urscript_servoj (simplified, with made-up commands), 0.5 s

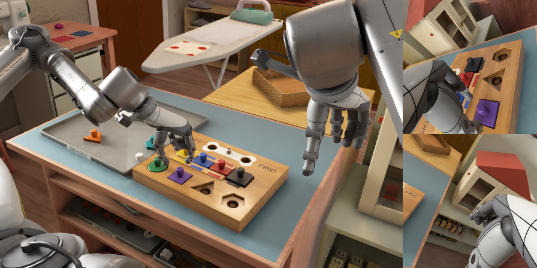R joints 90 92 -54 108 -87 85 -140, 529 -322 291, 0 0 -100, 100 0 0, 104, tips 9 -10 133, 25 112 135, 7 113 135, -11 113 131. L joints 87 62 -82 139 53 -60 71, 531 52 90, 4 -3 -100, -79 61 -5, 24, tips 14 -23 134, 17 -79 136, 6 -47 80, -11 -43 71. Torso joints 544. Camera 33 -536 611, 61 61 -50, 71 -70 1
right: servoj([1.5672, 1.6086, -0.9374, 1.8863, -1.5258, 1.4816, -2.4425])
right: rq_move(0)
right: set_thumb([0.009, -0.010, 0.133])
right: set_index([0.025, 0.112, 0.135])
right: set_middle([0.007, 0.113, 0.135])
right: set_ring([-0.011, 0.113, 0.131])
left: servoj([1.5106, 1.0895, -1.4355, 2.4303, 0.9192, -1.0391, 1.2337])
left: rq_move(197)
left: set_thumb([0.014, -0.023, 0.134])
left: set_index([0.017, -0.079, 0.136])
left: set_middle([0.006, -0.047, 0.080])
left: set_ring([-0.011, -0.043, 0.071])
set_torso([0.544])

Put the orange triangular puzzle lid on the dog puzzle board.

right: servoj([1.5698, 1.6069, -0.9368, 1.8814, -1.5247, 1.4851, -2.4455])
left: servoj([1.4925, 1.4075, -1.4303, 2.5130, 1.0419, -0.9037, 1.0544])
left: rq_move(198)
left: set_index([0.017, -0.078, 0.136])
set_torso([0.542])
